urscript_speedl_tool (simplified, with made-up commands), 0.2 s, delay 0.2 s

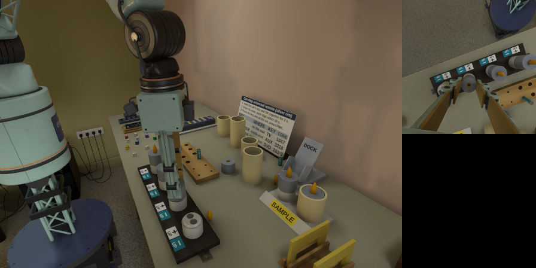R -84 342 458, 0 100 0, 4 0 100, 45. Base. Camera 430, -2 42 91, 100 6 0

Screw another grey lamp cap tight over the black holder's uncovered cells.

speedl(in_tool([0.000, 0.000, 0.000, 0.01, 0.00, 1.12]), a=5)
rq_move(194)
set_base([0.000, 0.000, 0.00])
